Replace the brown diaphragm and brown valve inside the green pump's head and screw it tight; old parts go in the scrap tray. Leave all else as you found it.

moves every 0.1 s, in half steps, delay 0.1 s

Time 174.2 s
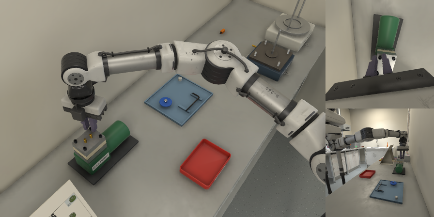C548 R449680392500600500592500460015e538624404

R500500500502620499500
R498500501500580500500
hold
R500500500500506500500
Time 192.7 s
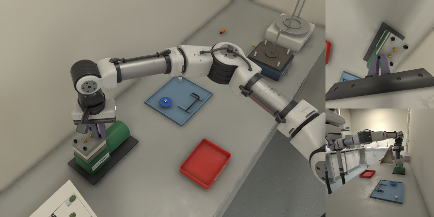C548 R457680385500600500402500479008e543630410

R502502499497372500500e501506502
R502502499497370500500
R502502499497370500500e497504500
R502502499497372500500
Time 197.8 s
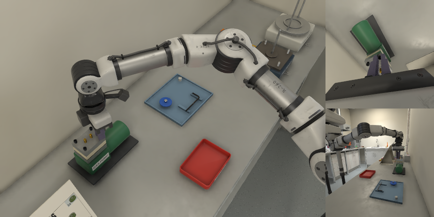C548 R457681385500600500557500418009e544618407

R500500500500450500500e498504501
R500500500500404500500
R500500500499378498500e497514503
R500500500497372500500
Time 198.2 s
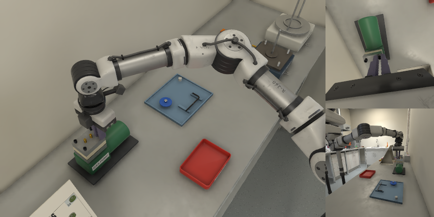C548 R457681385500600500586500449009e544619407

R500500500497372500500e498516504
R500500500497372500500
R500500500498372501500e498514504
R500500500498372501500
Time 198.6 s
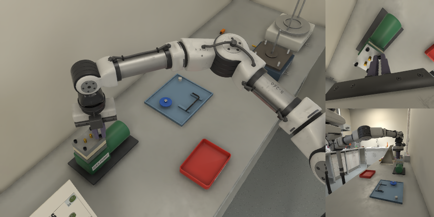C548 R457680385500600500594500534009e544622408

R500500500497372500500e496512501
R500500500499372498500
R500500500498372501500e500510503
R500500500498370501500
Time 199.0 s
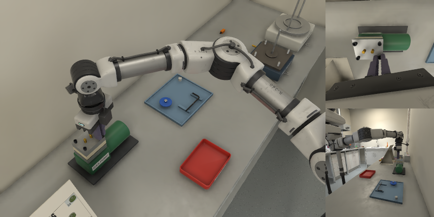C548 R457680385500600500533500595009e544625409

R500500500497370500500e498510501
R500500500499372498500
R500500500500372500500e497506500
R500500500498372501500
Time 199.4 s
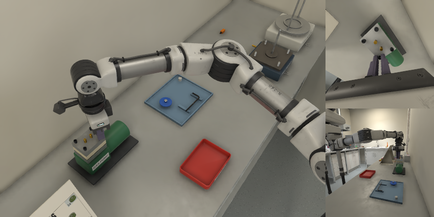C548 R457680385500600500447500585009e544627409

R500500500497372500500e497506500
R500500500497372500500
R500500500498372501500e498506501
R500500500498372501500
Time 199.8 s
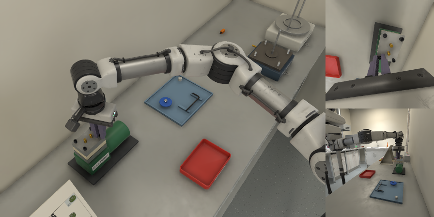C548 R457680385500600500401500512009e543629410

R500500500500372500500e497508500
R500500500499370498500e499504498
R500500500497370500500
R500500500497372500500e497506500
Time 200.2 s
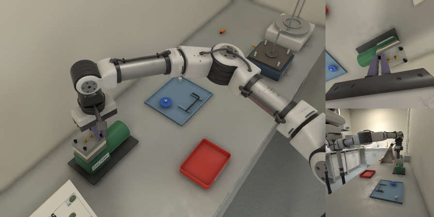C548 R457680385500600500428500430009e543631410

R500500500498372501500
R500500500498380501500e501502502
R500500500497420500500
hold
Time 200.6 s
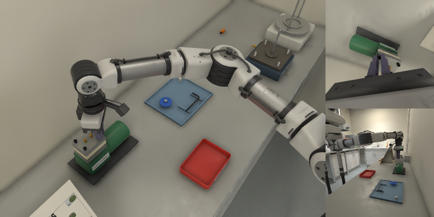C548 R457680385500600500505500400009e543632410

hold
R500500500500500500500
hold
R500500500500500500510
R500500500500500500506
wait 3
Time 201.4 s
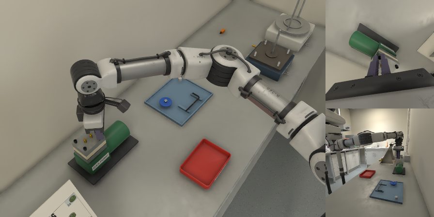C548 R457680385500600500511500401013e543632410

hold
R500500500500526500500
R500500500500574500500
R500500500503612500500e503492500
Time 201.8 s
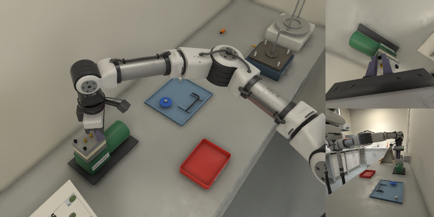C548 R457680385500600500506500400015e543632410

R500500500503626500500
R500500500503628500500e499490498
R500502500500630500500
R500500500500630500500e503488500
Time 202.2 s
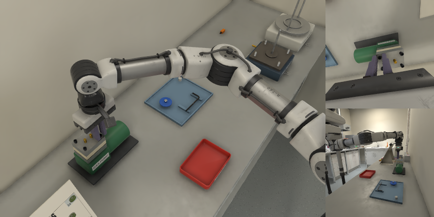C548 R457680385500600500431500427015e543631410

R500500500502628499500
R500500500503628500500
R499500498503628500500e502492499
R500500500503628500500
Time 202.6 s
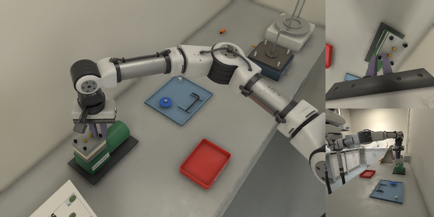C548 R457680385500600500400500508015e543630410

R500498500502628499500e499484496
R500500500500628500500
R500500500501630502500e503488500
R500500500503630500500
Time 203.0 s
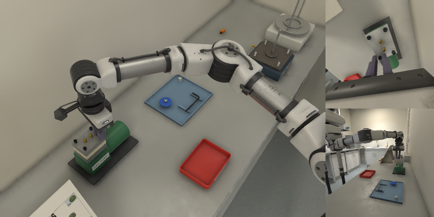C548 R457680385500600500444500583015e543628409

R500500500502628499500e499484496
R500500500500628500500
R500500500501628502500
R501500502503628500500e502490499
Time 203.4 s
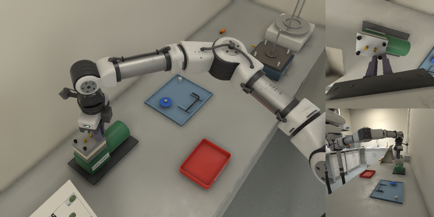C548 R457680385500600500529500596015e544625409

R500500500502628499500e502482496
R500498500500628500500
R500500500501628502500e502480496
R500500500503630500500
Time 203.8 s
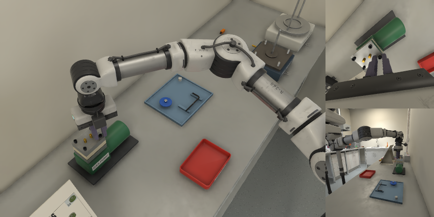C548 R457680385500600500593500538015e544623408

R500498500503630500500
R500500500500628500500e502484496
R500500500500628500500
R500500500500602500500
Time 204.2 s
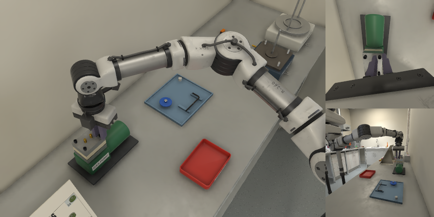C548 R457680385500600500588500452015e544620408

R500500500501554502500
hold
R500500500500502500500
hold
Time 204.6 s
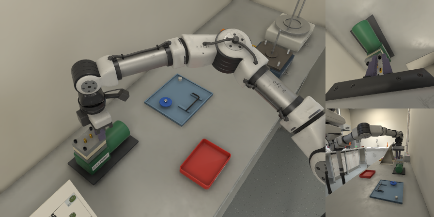C548 R457680385500600500557500418015e545618407

hold
R500500500500500500485
hold
hold
hold
